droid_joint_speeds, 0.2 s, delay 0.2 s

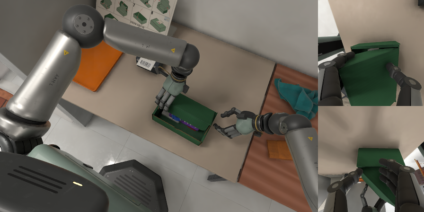R joints 98 53 -113 89 -51 39 -55, 552 -214 103, -9 63 -77, -99 -15 -1, 39, tips 0 -29 145, 23 28 146, 0 27 146, -23 28 147. L joints 113 3 -122 83 -67 38 -23, 513 21 132, -22 3 -98, 96 -16 -22, 81, tips 0 46 145, 23 -46 147, 0 -52 147, -23 -48 146. Torso joints 680. Base. Camera 186 -109 942, 32 17 -93, 53 -85 2

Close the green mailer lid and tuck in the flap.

[0.00, 0.00, 0.00, 0.00, 0.00, 0.00, 0.00, 0.69, 0.000, 0.000, 0.000, 0.000, 0.000, 0.000, 0.000, 0.000, 0.000, 0.000, 0.000, 0.000, 0.00, 0.00, 0.00, 0.00, 0.00, 0.00, 0.00, 0.47, 0.000, 0.000, 0.000, 0.000, 0.000, 0.000, 0.000, 0.000, 0.000, 0.000, 0.000, 0.000, 0.000, 0.000, 0.000, 0.00]
